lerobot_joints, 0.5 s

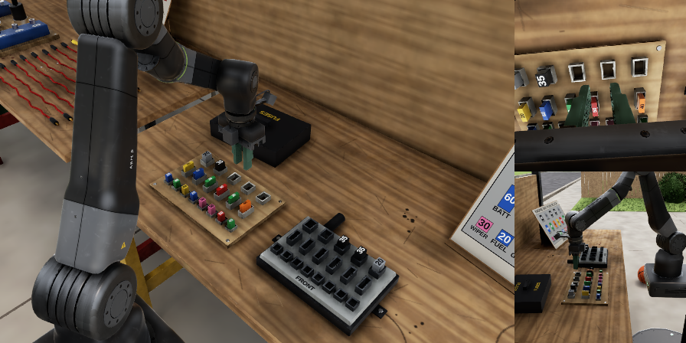R joints -24 37 86 0 57 25, 539 140 101, 0 0 -100, -1 -100 0, 24. Torso joints 449. Base. Camera -56 -493 795, 55 54 -64, 70 -72 -1
{"j1.pos": -23.9, "j2.pos": 37.0, "j3.pos": 86.2, "j4.pos": -0.3, "j5.pos": 56.8, "j6.pos": 24.6, "grip.pos": 22, "t1.pos": 449.4, "forward.pos": 0.0, "left.pos": 0.0, "turn_left.pos": 0.0}

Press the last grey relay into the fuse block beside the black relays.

{"j1.pos": -35.2, "j2.pos": 42.7, "j3.pos": 77.4, "j4.pos": 0.0, "j5.pos": 59.7, "j6.pos": 35.7, "grip.pos": 22, "t1.pos": 449.4, "forward.pos": -0.1, "left.pos": 0.2, "turn_left.pos": 0.0}
